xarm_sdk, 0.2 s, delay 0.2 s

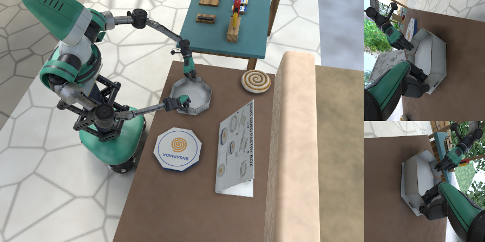R 652 -59 50, 48 4 -87, -9 100 0, 0, tips 15 39 124, 24 53 126, 6 52 123, -10 43 56, -22 42 51. L 649 183 49, 49 -4 -87, 8 100 0, 0, tips 15 -40 124, 24 -53 126, 6 -53 124, -11 -43 56, -22 -42 50. Base. Camera 869 -960 1405, -14 51 -85, 98 20 -5
right.set_servo_cartesian([651.6, -58.8, 50.1, -179.7, 29.0, -174.8])
right.set_gripper_position(0)
right.move_thumb(14.8, 38.5, 123.7)
right.move_index(23.9, 52.6, 125.6)
right.move_middle(6.2, 51.5, 123.3)
right.move_ring(-10.0, 43.3, 55.5)
right.move_little(-21.9, 42.1, 50.6)
left.set_servo_cartesian([649.3, 183.1, 49.3, 179.8, 29.2, 175.5])
left.set_gripper_position(0)
left.move_thumb(14.7, -40.0, 124.1)
left.move_index(23.9, -53.4, 126.0)
left.move_middle(5.7, -53.1, 124.2)
left.move_ring(-10.5, -42.5, 55.8)
left.move_little(-22.0, -41.7, 50.5)
base.move(0.0, 0.0, 0.0)

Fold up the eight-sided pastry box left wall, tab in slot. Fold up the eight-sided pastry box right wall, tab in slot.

right.set_servo_cartesian([649.9, -59.9, 47.2, -179.9, 28.2, -174.2])
right.move_thumb(15.1, 49.5, 119.8)
right.move_index(21.8, 44.4, 122.3)
right.move_middle(5.8, 47.5, 120.9)
right.move_ring(-10.2, 43.5, 55.4)
right.move_little(-21.5, 42.1, 50.5)
left.set_servo_cartesian([652.5, 181.6, 47.2, 180.1, 28.3, 175.8])
left.move_thumb(17.0, -54.4, 118.7)
left.move_index(21.9, -44.5, 122.8)
left.move_middle(5.5, -47.8, 121.4)
left.move_ring(-10.7, -42.8, 55.6)
left.move_little(-21.2, -40.9, 51.2)
base.move(-0.2, 0.1, 0.0)
